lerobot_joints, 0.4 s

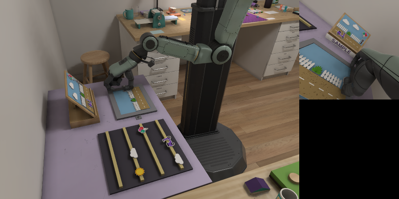R joints 94 6 103 5 -64 -8, 74 -563 5, 0 -13 -99, 5 -99 13, 24, tips 22 26 129, 22 86 131, 8 52 90, -13 48 80. Torso joints 655. Base. Camera 940 -638 577, -78 20 -59, 25 97 -1
{"j1.pos": 94.5, "j2.pos": 5.6, "j3.pos": 103.3, "j4.pos": 5.4, "j5.pos": -64.4, "j6.pos": -7.6, "grip.pos": 21, "thumb_x.pos": 22.2, "thumb_y.pos": 26.1, "thumb_z.pos": 128.6, "index_x.pos": 22.4, "index_y.pos": 86.4, "index_z.pos": 130.7, "middle_x.pos": 8.3, "middle_y.pos": 52.3, "middle_z.pos": 89.7, "ring_x.pos": -13.4, "ring_y.pos": 48.3, "ring_z.pos": 79.6, "t1.pos": 654.6, "forward.pos": 0.0, "left.pos": 0.0, "turn_left.pos": 0.0}

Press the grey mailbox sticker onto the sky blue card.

{"j1.pos": 94.4, "j2.pos": 5.5, "j3.pos": 102.2, "j4.pos": 5.4, "j5.pos": -63.2, "j6.pos": -7.7, "grip.pos": 20, "thumb_x.pos": 22.2, "thumb_y.pos": 27.2, "thumb_z.pos": 128.6, "index_x.pos": 22.4, "index_y.pos": 86.4, "index_z.pos": 130.7, "middle_x.pos": 8.3, "middle_y.pos": 52.3, "middle_z.pos": 89.2, "ring_x.pos": -13.4, "ring_y.pos": 48.3, "ring_z.pos": 79.7, "t1.pos": 654.4, "forward.pos": 0.0, "left.pos": 0.0, "turn_left.pos": 0.0}
